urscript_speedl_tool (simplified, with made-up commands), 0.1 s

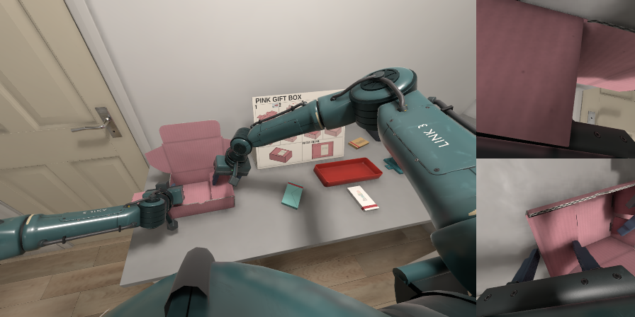R -49 491 402, -31 95 9, -94 -28 -21, 65. L -243 509 392, -15 57 81, -98 0 -18, 2. Base. Head -11 43. Camera 555, 0 68 73, 100 0 0

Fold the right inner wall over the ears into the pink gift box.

right: speedl(in_tool([-0.005, -0.014, 0.045, 0.53, -0.48, -0.07]), a=5)
right: rq_move(105)
left: speedl(in_tool([0.000, 0.000, 0.000, 0.00, 0.00, 0.00]), a=5)
left: rq_move(254)
set_base([0.000, 0.000, 0.00])
set_head([0.00, 0.00])
